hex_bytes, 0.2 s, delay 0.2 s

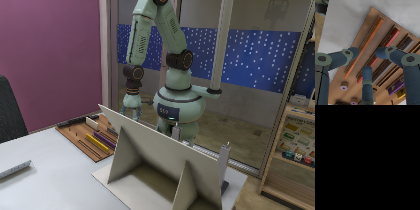R -98 412 860, 0 100 1, -66 1 -75, 31, tips 0 -24 147, 20 12 146, -21 12 147. Base. Camera 491, 2 34 94, 100 -7 0

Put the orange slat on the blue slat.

81B8018DA80180281CD8A8008407E77B27DA7DA85B7CD7DA800800800
